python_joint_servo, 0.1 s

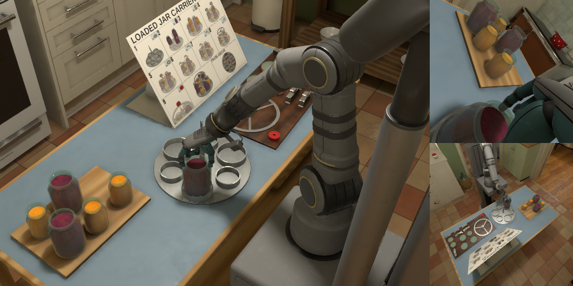R joints 32 5 16 136 65 30 -106, 406 -5 906, 0 1 -100, 83 56 0, 37, tips 13 5 105, 13 72 105, 5 38 52. Torso joints 536. Base. Camera -144 688 1816, 42 -59 -69, -81 -58 0
arm.servo_j([0.564, 0.089, 0.286, 2.381, 1.135, 0.517, -1.853])
arm.gripper.move(0.037)
arm.move_thumb(0.013, 0.005, 0.105)
arm.move_index(0.013, 0.072, 0.105)
arm.move_middle(0.005, 0.038, 0.052)
torso.move(0.536)
base.move(0.000, 0.000, 0.000)

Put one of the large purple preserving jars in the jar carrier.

arm.servo_j([0.563, 0.088, 0.285, 2.379, 1.131, 0.518, -1.849])
arm.gripper.move(0.038)
